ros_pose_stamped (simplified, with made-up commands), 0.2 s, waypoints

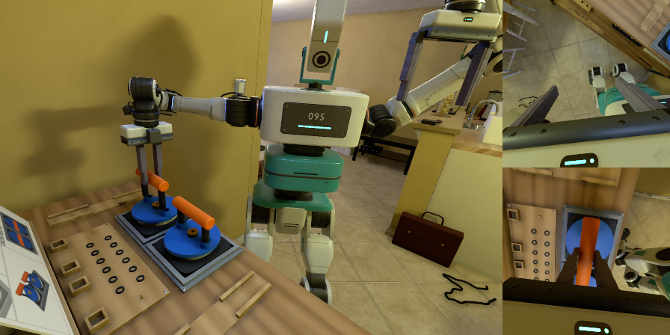R 225 -483 956, 0 -1 -100, -76 65 -1, 31. L 294 220 1249, 0 0 -100, 0 -100 0, 128. Base. Camera 867 -182 1272, -93 0 -37, -3 100 7
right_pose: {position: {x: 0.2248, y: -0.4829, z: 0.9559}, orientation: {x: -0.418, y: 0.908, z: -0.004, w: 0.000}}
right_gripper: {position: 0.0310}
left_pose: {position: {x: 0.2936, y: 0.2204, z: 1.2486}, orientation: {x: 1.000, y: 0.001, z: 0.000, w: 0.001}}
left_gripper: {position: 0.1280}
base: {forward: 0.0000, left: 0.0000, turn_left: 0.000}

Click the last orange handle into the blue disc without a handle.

right_pose: {position: {x: 0.2177, y: -0.4771, z: 0.9444}, orientation: {x: -0.420, y: 0.907, z: 0.000, w: 0.000}}
right_gripper: {position: 0.0210}
left_pose: {position: {x: 0.2940, y: 0.2201, z: 1.2489}, orientation: {x: 1.000, y: 0.001, z: 0.000, w: 0.001}}
base: {forward: -0.0007, left: 0.0000, turn_left: 0.000}
